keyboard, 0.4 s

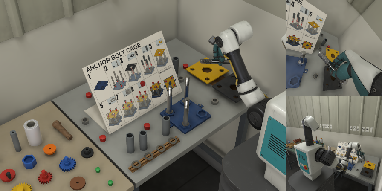R 295 1009 1361, -1 100 -2, -28 2 96, 13, tips 15 35 125, 20 66 128, 3 62 129, -10 40 66, -21 39 60. Base. Camera 1237, -1 66 75, 100 2 0

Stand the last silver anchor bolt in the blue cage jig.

> a5 f16 s6 k2 q4 j14 x13
